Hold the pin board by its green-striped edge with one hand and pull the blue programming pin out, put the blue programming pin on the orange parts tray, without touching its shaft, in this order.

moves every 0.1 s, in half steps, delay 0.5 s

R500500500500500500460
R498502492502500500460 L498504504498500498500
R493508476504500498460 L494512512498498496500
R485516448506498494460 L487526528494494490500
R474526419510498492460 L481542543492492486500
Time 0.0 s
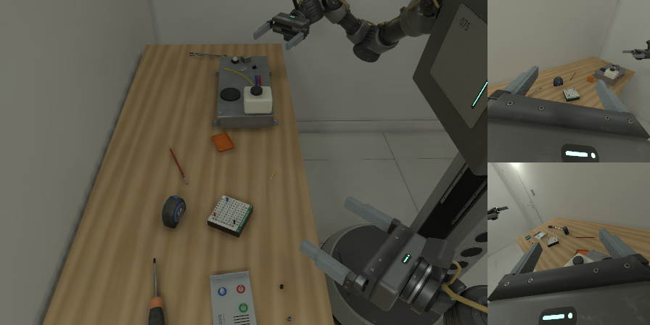C547 R521623491436510424424505564110e617650537 L531610322429507570570511570110e637626256

R469532399514498490460 L475554553490490482500
R465538387516498488461e427514460 L470562559491490480500
R465538383516498488500e419514450 L470562561489488480500
R465540381516498488500e416514442 L472562561489488478500
R465538383516498490500e421500454 L472562559489490480500
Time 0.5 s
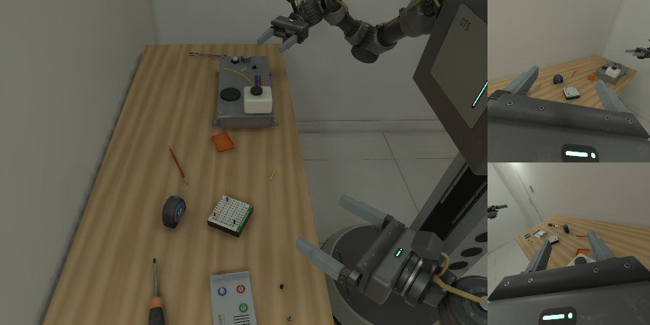C547 R519625484437514424423505564063e615650536 L529613326428512568569510572110e635626255

R467540385516498490500e423492456 L472564559491490480500
R467542383516496488500e421494444 L472566561489490480500
R465544385516496488500 L474566559489490480500
R465546383516498488500 L472566557489490480500
R465548385516498488500 L474568555489488478500
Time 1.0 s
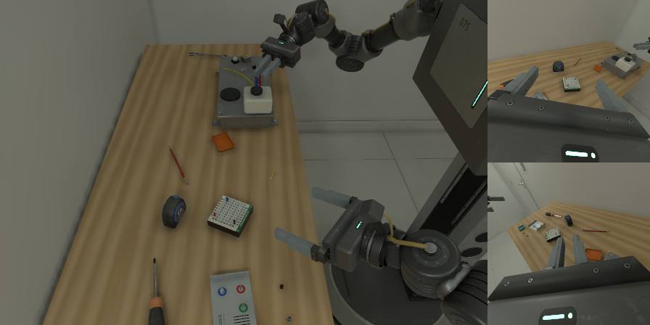C547 R511634458440529425423503563017e598653526 L522627340425529560563505577110e619628257

R467550387518498488500 L475568553489488478500
R465552389518498488500 L475570553489488478500
R467556389518498486500e443490396 L475574551489488478500
R467558391520498487500e449486395 L475574547489488478500
R467564393522496485500 L477576541487488476500
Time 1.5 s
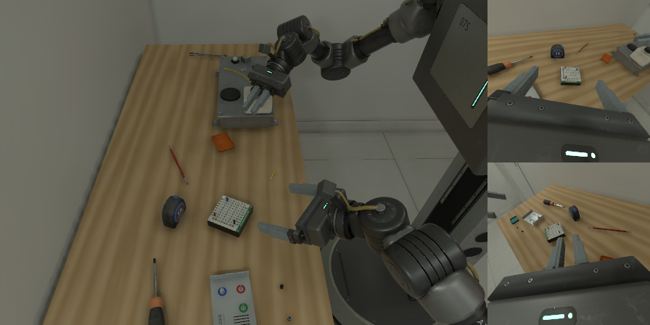C547 R503644430445543429421502562017e580652511 L515643354427546550557502582110e599637269

R467570399522496485500 L479576535487488476500
R472574415522498485500 L481570528489490478500e449492549
R478572435520498489500 L485562520492492484500e467492529
R485560456514498492500 L488546512494494490500e484498516
R491544474 L494532506
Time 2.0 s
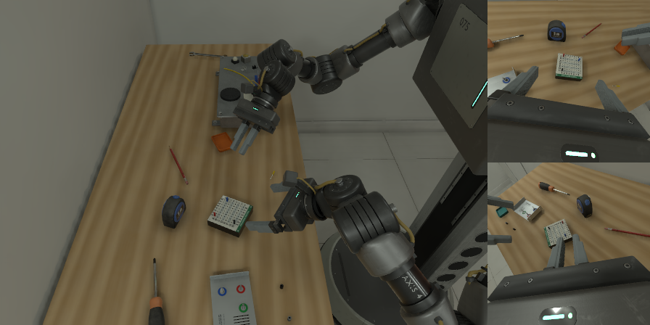C547 R495657404452559435420501560017e566651488 L509660366432563538549500587110e581642285

R494524490 L496516504
R498512500500502500500
hold
R500500500
hold
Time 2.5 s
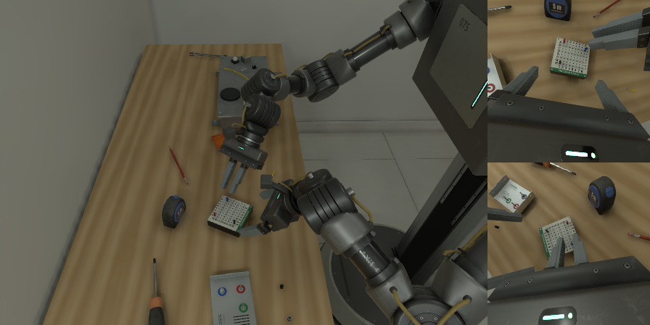C547 R489673387460573444418500558017e557644470 L505675371440574528543500590110e571642296

hold
L500502500
R500504502 L496508504
R500510504 L490518510
R500518504 L486530512
R498522504 L484538510
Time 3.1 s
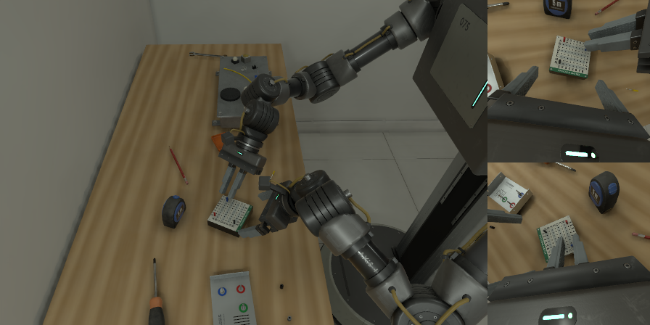C547 R489675386460573444419500558017e558645469 L505676371440575528543500590110e571643296

R500522502 L486538508
R500518500 L490532506502500502500
R502512500 L494520504
L498512502
R500502500
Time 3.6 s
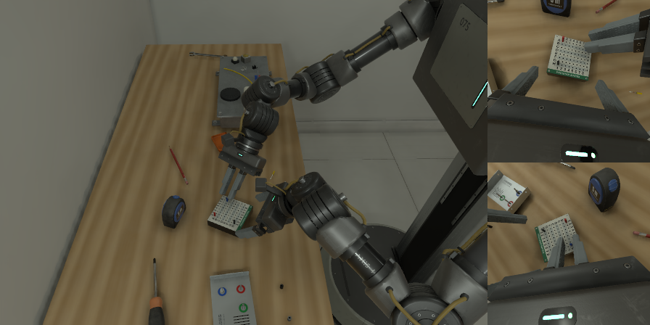C547 R488678387460573444419500559017e558645469 L502680373440575528543500590110e572645298

L500504500
R500500500
L500500498500500500460
L500498500500500500460
L500498500500500500460
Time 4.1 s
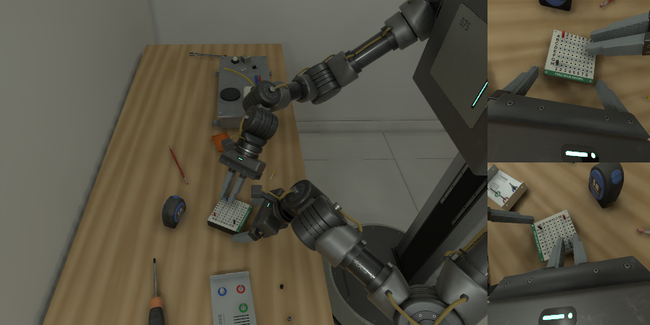C547 R488681387460573444419500558017e559646470 L501686374439574529543500590110e575648298

L500500500500500500460
L500500500500500500490
L500500500500500500490
L500500500500500500490
hold
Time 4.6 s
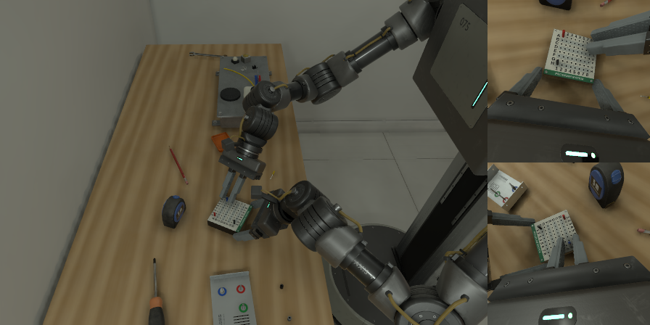C547 R488681387460573444419500558017e559646470 L500686374439574529543500590090e575648298

hold
hold
hold
R500500500500500498483
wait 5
R502498500
R502494500 L500502500
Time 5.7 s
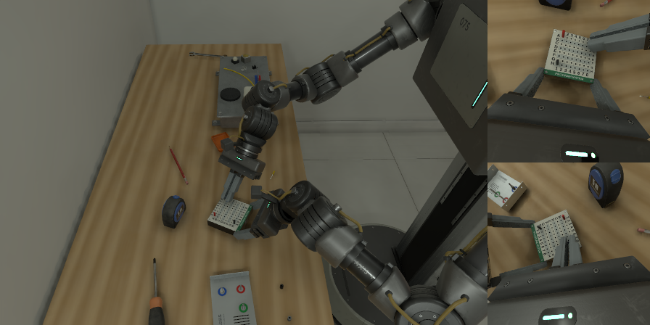C547 R488681387460573444419500559004e559646470 L500686374439574529543500590089e575648298

R500486500
R500474500
R500464498
R500460500e492490494
R500464500
R500472500
R500480500
hold
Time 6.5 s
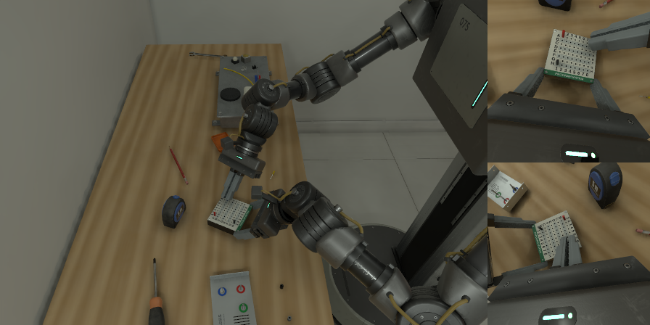C547 R488679387460573445419500558004e558645469 L500686374439573530543499590089e576648298

hold
hold
R500498512502502500500
R497498530502506496500
R494496560504514492500
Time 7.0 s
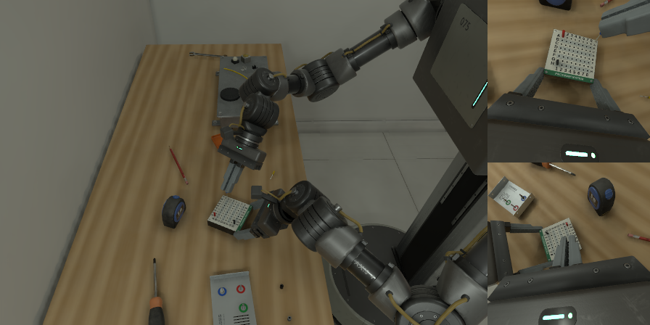C547 R488671387460573444419500559004e556643468 L500686374439574529543500590089e576648298

R494498584508520490500
R491498602510524488500
R491500608510526486500e486476556
R491500608510526486500e478460571
R491502610510526486500e476444583
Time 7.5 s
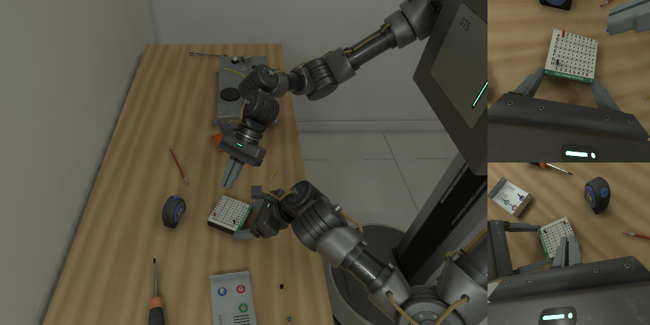C547 R488671390460574446420501560004e556643470 L500686374439574529543500590089e575648298

R491506612510528484500e476436583
R491510610510530482500e480432577
R493516610512532482500e480432567
R491520606512532482500e482432556
R491526594514532482500e483438538
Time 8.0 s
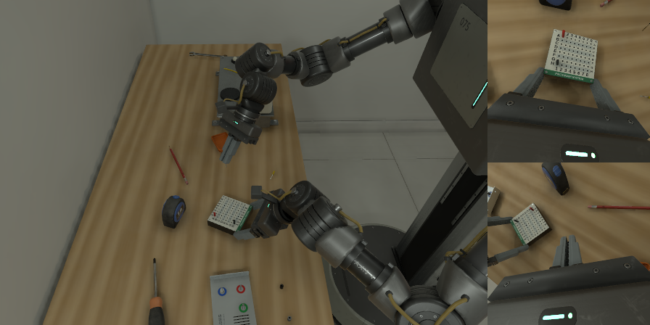C547 R486670414458581460434503575004e554639482 L500686374439574529543500590089e575648298

R492528574512530484500e484448518
R497532552508522488500e490464512
R497532538506512494500e496478512
R497528522502504498500e500488512
R500520512e502494510
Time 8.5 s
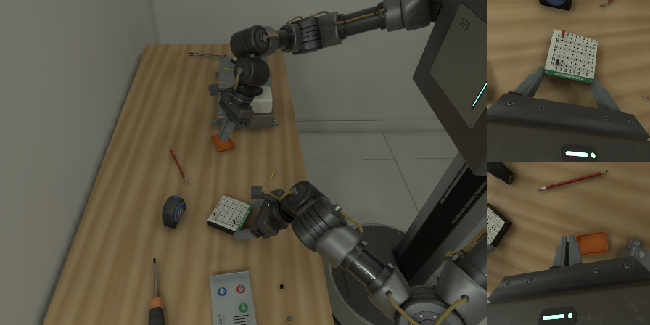C547 R484674440462590479456503590004e549623499 L500686374439574529543500590089e575648298

R500512502
R500504500500500500500
hold
hold
R500500498500500500513 L500502500500500500521
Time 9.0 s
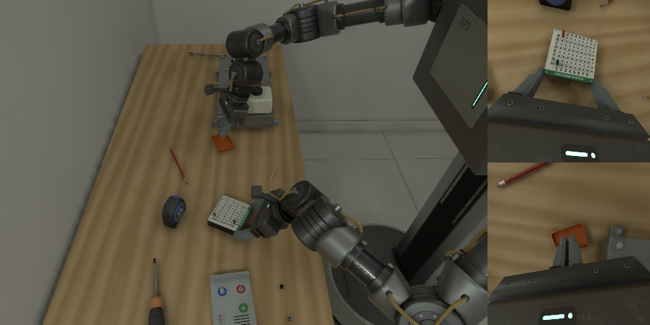C547 R483681451466593489468500595004e547615503 L500686374439574529543500590089e575648298

hold
hold
hold
hold
hold
R500498500 L502498500
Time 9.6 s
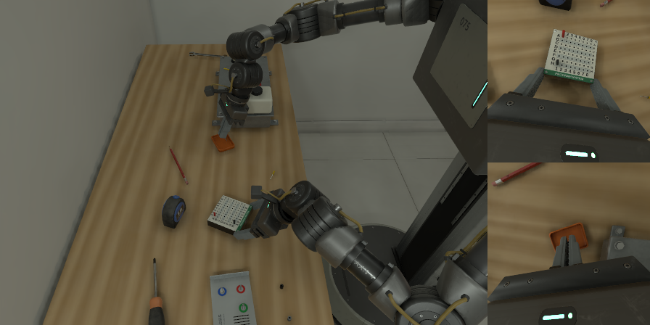C547 R483682451466593489468500595004e547615504 L500686374439574529543500590093e576648298

R502488500498500504500 L504488498
R504472502498500508500 L508472496
R508446504496500518500 L520446491
R512422506491500524500e518476559 L532424487
R520410507489500528500e522464569 L543412481e456444485
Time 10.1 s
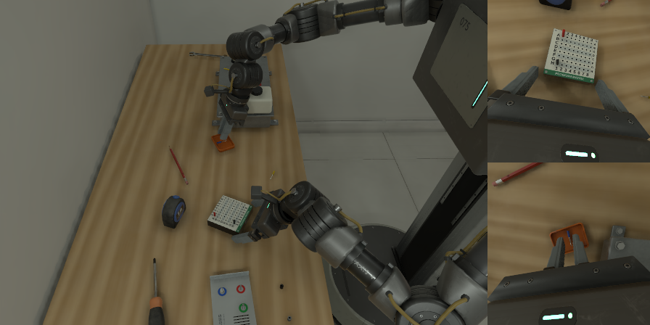C547 R483682451466593489468500595017e547615504 L500687374439574529543500590110e576648298

R526412509491500526500 L545414479e445414472
R524432507493500520500 L539434479e451408469
R516454504496500512500 L528460485e465426475
R506480502 L514484492e480456487
R500492500 Le488478498
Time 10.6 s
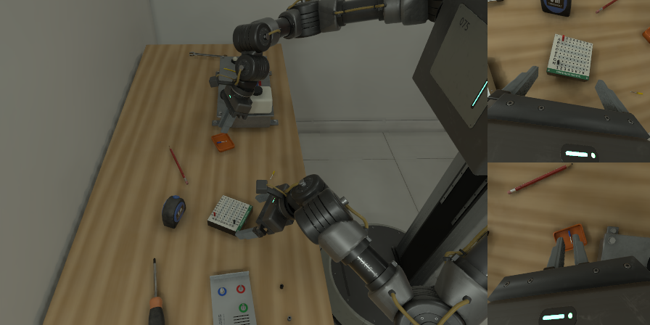C547 R484673451457589486468500595017e549613510 L504678372439574529543500590110e573645296

R500500500500500500500 L500500498
hold
hold
hold
hold
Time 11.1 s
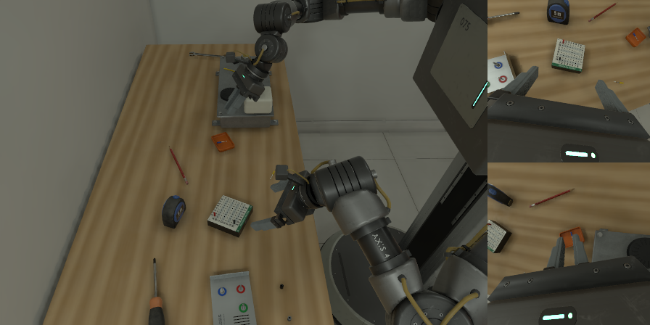C547 R489658453444581481468500595017e553608520 L512664369439574529543500590110e564629290

hold
hold
hold
hold
hold
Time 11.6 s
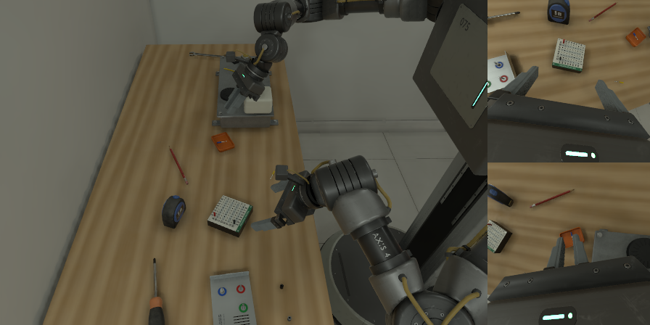C547 R489658453444581481468500595017e553608520 L512664368439574529543500590110e564628290

hold
hold
hold
hold
hold
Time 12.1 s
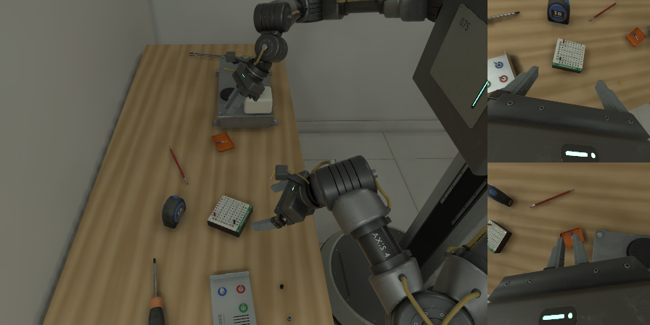C547 R489658453444581482468500595017e553608520 L512664368439574529543500590110e564628290

hold
hold
hold
hold
hold
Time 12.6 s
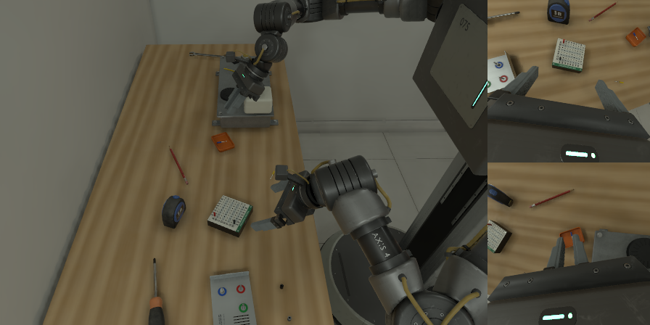C547 R489658453444581482468500595017e553608520 L512664368439574529543500590110e564628290

done
